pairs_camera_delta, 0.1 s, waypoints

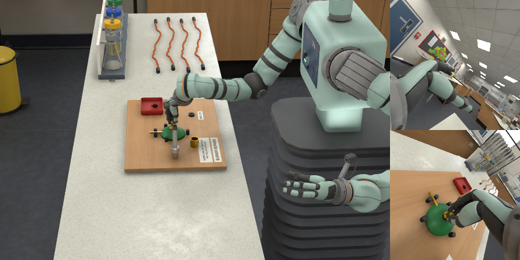R -73 -27 2170, -1 87 50, -42 -46 78, 6, tips 12 30 104, 20 49 105, 5 47 105. L 217 115 1497, -95 -26 19, 24 -20 95, 81, tips 13 10 103, 18 -89 104, 3 -89 105. Base. Camera 1145, 1 -86 -51

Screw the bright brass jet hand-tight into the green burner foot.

R: position x=-1 y=+0 z=-1 rotation rx=+0.4 ry=+0.6 rz=+0.5 grip=-1 thumb thumb_x=+0 thumb_y=-1 thumb_z=+0 index index_x=+0 index_y=+0 index_z=+0 middle middle_x=+0 middle_y=-1 middle_z=-1 | L: position x=+0 y=+0 z=+0 rotation rx=-0.2 ry=+0.0 rz=+0.0 | base forward=+0 left=+0 turn_left=+0.0
